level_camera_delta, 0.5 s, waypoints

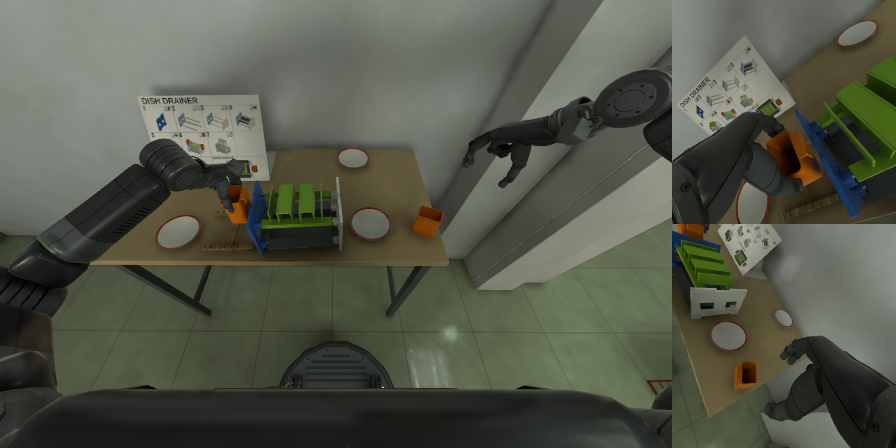R 340 338 396, -1 100 0, -57 0 82, 70, tips 15 4 124, 24 89 125, 6 89 125, -10 40 66, -22 39 60. L -284 456 428, 1 100 0, 7 0 -100, 65, tips 15 -5 124, 23 -85 125, 6 -85 125, -10 -42 56, -22 -42 51. Base. Head 0 52. Camera 628, 0 81 59, 100 0 0

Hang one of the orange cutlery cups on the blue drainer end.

R500500500500500500501t500500500i500500500m500500500l500500500 L517516500500500499485t502483500i499508500m499507500r500499500l500500500 B500500500 E500499
